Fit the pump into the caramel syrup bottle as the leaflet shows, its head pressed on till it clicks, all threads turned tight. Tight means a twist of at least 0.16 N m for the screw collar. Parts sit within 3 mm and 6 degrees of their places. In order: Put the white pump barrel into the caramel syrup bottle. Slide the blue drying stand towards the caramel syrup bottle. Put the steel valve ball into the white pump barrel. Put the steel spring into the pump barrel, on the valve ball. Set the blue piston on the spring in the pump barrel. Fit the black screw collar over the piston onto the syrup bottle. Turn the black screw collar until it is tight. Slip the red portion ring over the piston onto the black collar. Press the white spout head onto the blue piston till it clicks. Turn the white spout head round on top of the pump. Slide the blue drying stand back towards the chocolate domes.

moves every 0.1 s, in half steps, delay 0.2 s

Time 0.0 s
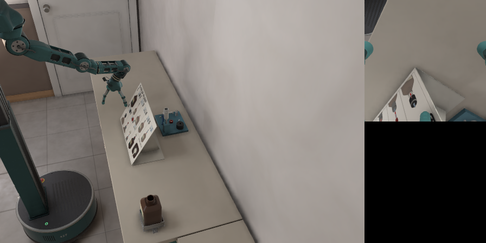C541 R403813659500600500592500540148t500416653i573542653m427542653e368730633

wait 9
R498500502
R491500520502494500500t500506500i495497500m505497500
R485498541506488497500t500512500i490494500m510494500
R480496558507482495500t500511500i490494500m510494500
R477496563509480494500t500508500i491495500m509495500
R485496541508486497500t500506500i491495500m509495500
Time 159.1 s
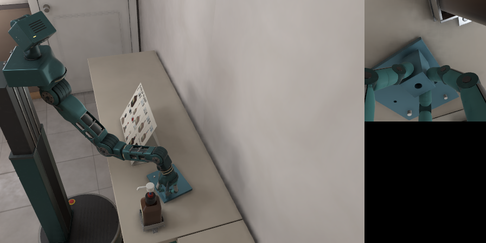C541 R489824494485598512415481549027t500473652i509505651m477514651e420773517

R500498504500502500500
R504498512500504500500
R508498521500506500500
R512496530500508500500t500527487i472485477m533481479
R520498537501510502500t500530484i469483473m536479474
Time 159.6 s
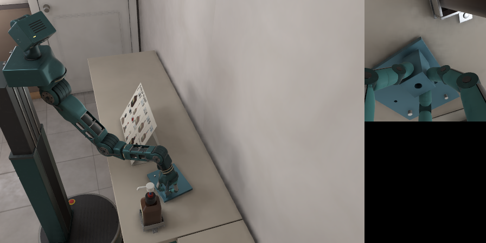C541 R490824496486598513416482551027t500473652i509505651m477513651e421773518

R527498540501512502500t500533481i466481468m539477470
R536498540500512500500t500530484i469483473m536479474
R543498541500512500500t500529485i470483474m536480475
R548498543502510499500t500526487i473485478m533481479
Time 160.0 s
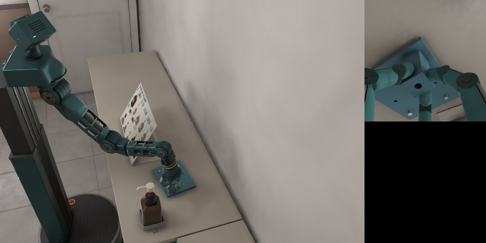C541 R497824505487598514421481558026t500473651i509505651m477513651e425770522

R548498543500508500500t500530485i470483474m536479475
R545498545500508500500t500529485i470484475
R543496550500506500500t500526487i473485478m533481478
R535496556502504499500i474486479m532482479
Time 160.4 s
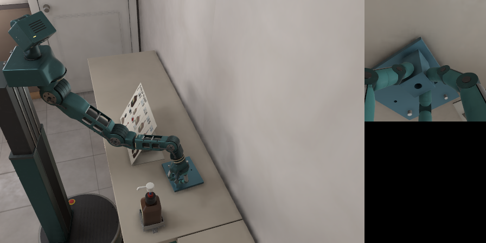C541 R506824514488598514424481562026t500473651i509505651m477513651e434761526

R527496563i473485478m533481478
R516498568500502500500i474486479m532481479
R510496573t500528485i471485476m535480476
R503498579t500531483i468483472m538478472
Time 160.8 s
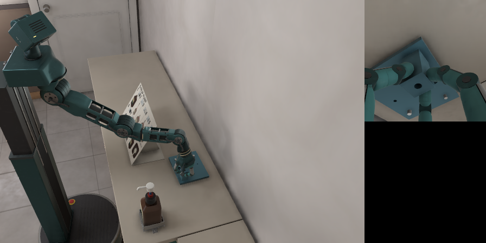C541 R512824527488598515426481564026t500473651i509505651m477513651e440752533

R498498581t500534480i465481467m541476467
R495498585i466481467
R492498587i466481468
R488496589i466482468
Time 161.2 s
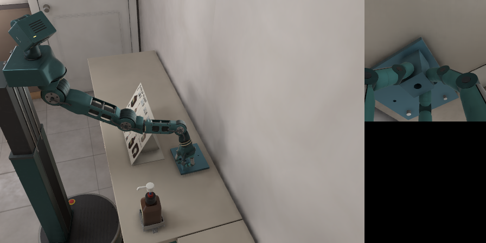C541 R512824544488598515426482564025t500473651i509505650m477513651e441751542

R484498590
R483498591
R480498590i466482468
R477496589i466482468
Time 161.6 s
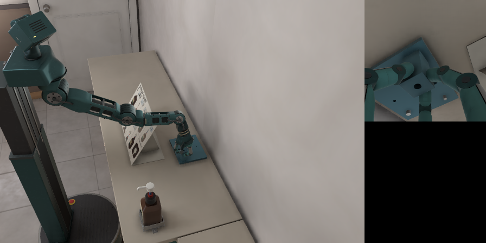C541 R508824566489598515426482564025t500473651i508505650m477513651e439752552

R474496587501500502500i466482469
R469498587
R467498586i467482469
R465498582i467482469
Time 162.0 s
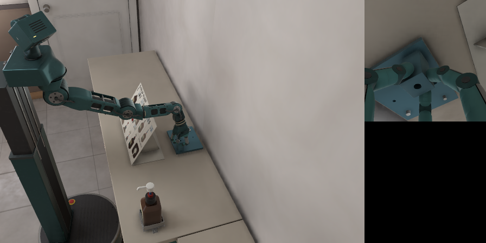C541 R503824583488598515426482565025t500473651i508505650m477513651e436751563

R464496580i467482469
R461496575i467482469
R463496570i467482470
R465498560i467482470
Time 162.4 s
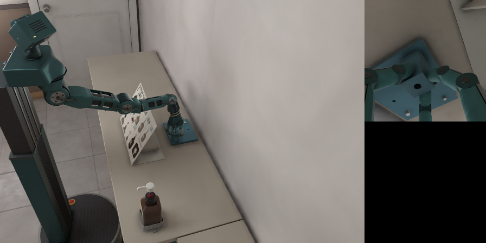C541 R495824600488598515426482565025t500473651i508505650m477513651e432750572

R468496552503500501500i467482470
R472498543i467483470
R477498536i467483470
R484496526i467483470
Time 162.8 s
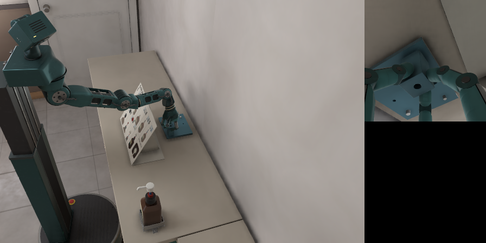C541 R488824612488598515426481565025t500473651i508505650m477513651e429750578

R487498518i467483470
R490498512i467483470
R495498507503498501500i467483470m541476466
R497498504i467483470
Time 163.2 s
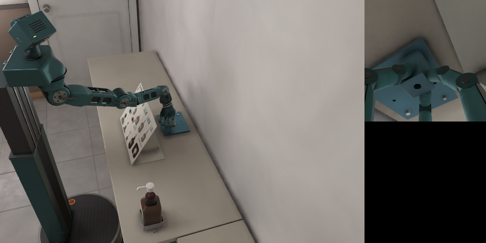C541 R485824616488598515426481565025t500473651i508505650m477513651e427750581

Ri467483470
Ri467483470
Ri467483471
R500498500500500500500t500527486i474487479m533480477
Rt500510497i490495495m513492495
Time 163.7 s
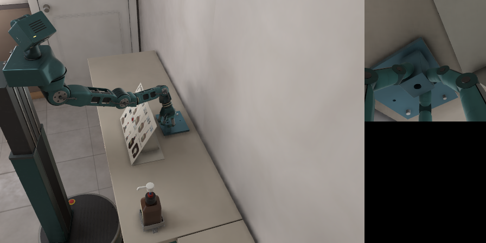C541 R485824617488598515426481564025t500473651i508505650m477513651e427750581

Rt500499500i501500500m500500501
R502498499t500499500m499500500
Rt500499499i501501499m499501499
Rt500499499i501501499m499501499
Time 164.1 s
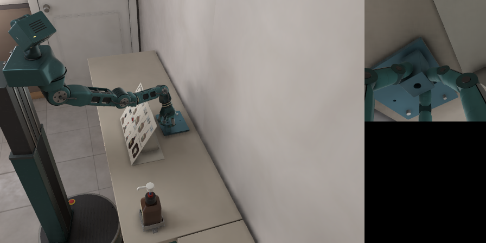C541 R485824617488598515426481564030t500471652i510506652m475514653e427750581

Rt500495500i507504500m496502500
Rt500487500i517510501m489506500
Rt500484501i525514502m487508500
Rt500490501m491505500
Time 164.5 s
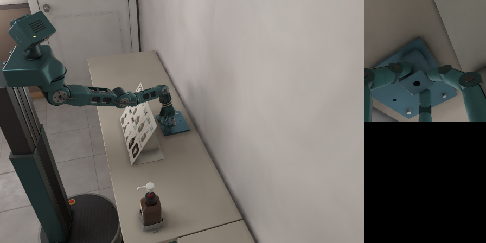C541 R485823617488598516426481564038t500467651i514508651m472516652e427750581

Rt500498500m497502500
Rt500502500i505503500
hold
hold
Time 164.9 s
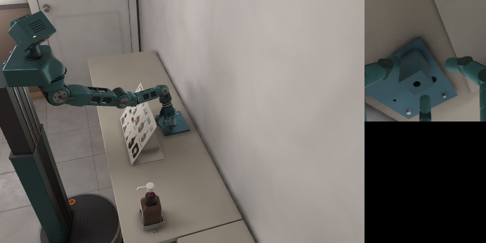C541 R485823617488598515426481564070t500455652i536521652m462522652e427750581

R500498500
R500496500
R500494500
R500488500
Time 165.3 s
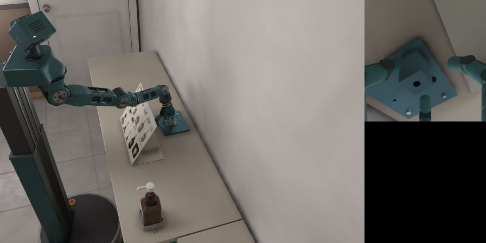C541 R485823617488598515426481564070t500456652i537521652m462522652e427750581

R500478500
R500462500
R500444500
R497426499
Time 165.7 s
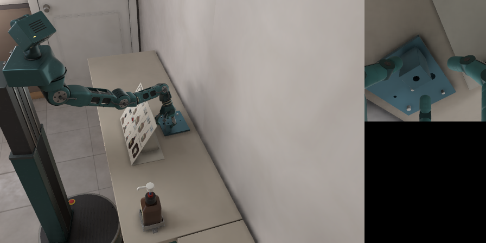C541 R485818617488598516426481564070t500456652i537522652m462522652e426752580

R497416499
R500410500
R502408499
R500414500
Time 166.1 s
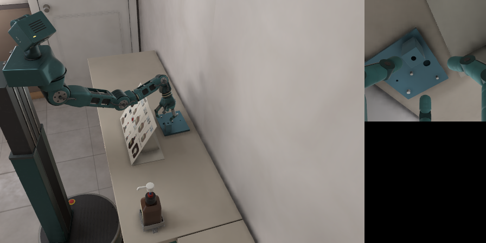C541 R485801617488598516426481564070t500456652i537522652m462522652e426752580

R500422500
R500438500
R500454500
R500476500
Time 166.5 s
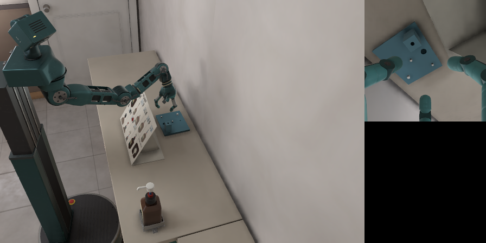C541 R485783617488598516426481564070t500456652i537522652m462522652e429746582

hold
hold
hold
hold
hold
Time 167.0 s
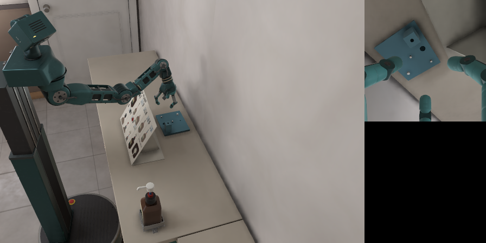C541 R485781617488598515426481564070t500456652i537522652m462522652e429745582

R499502498
hold
hold
hold
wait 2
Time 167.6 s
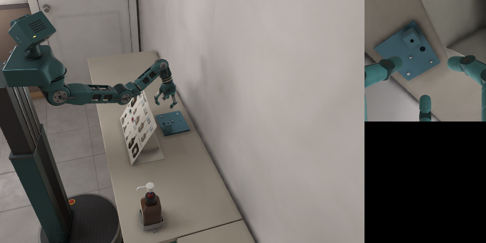C541 R485781616488598515426481564070t500456652i537522652m462522652e429745582

hold
hold
hold
hold
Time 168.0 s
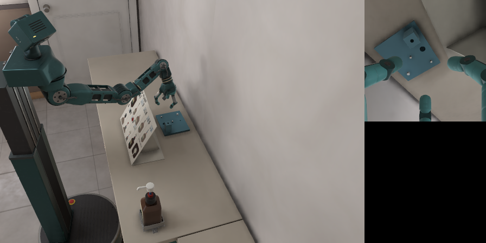C541 R485781616488598515426481564070t500456652i537522652m462522652e429745582

hold
hold
hold
hold
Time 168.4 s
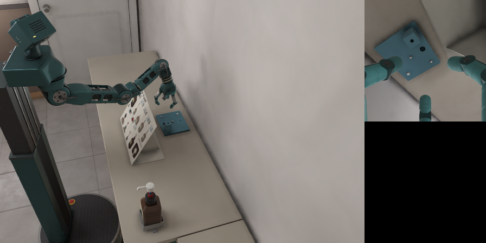C541 R485781616488598515426481564070t500456652i537522652m462522652e429745582

done
